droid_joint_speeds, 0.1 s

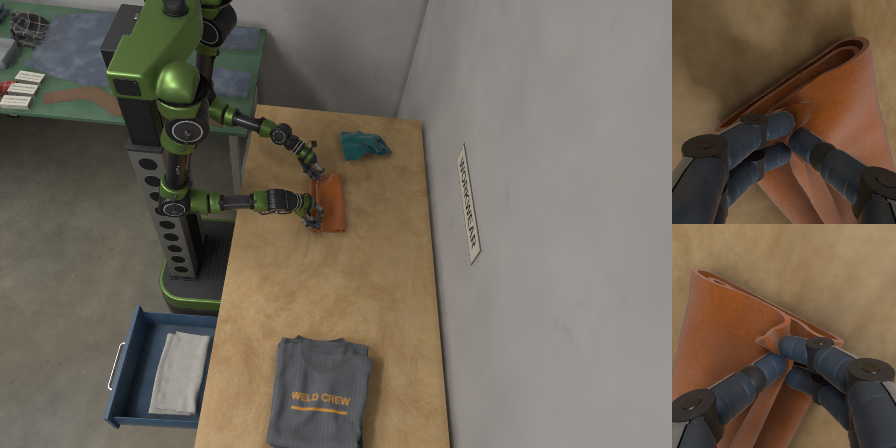R joints -11 -20 107 25 -25 137, 481 -132 838, 47 2 -89, -75 -52 -41, 0, tips 0 -7 145, 12 5 146, -12 7 145. L joints -15 -21 108 27 -21 144, 469 99 839, 46 -13 -88, 76 -45 46, 0, tips 0 12 145, 12 -2 147, -12 -2 145. Torso joints 683. Base. Camera 425 -1239 2432, 7 57 -82, 99 3 10

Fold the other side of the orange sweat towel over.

[0.02, -0.01, 0.00, 0.05, 0.00, -0.05, 1.00, 0.000, 0.000, 0.000, 0.000, 0.000, 0.000, 0.000, 0.000, 0.000, 0.00, 0.00, 0.00, 0.00, 0.00, 0.00, 1.00, 0.000, 0.000, 0.000, 0.000, 0.000, 0.000, 0.000, 0.000, 0.000, 0.000, 0.000, 0.000, 0.00]
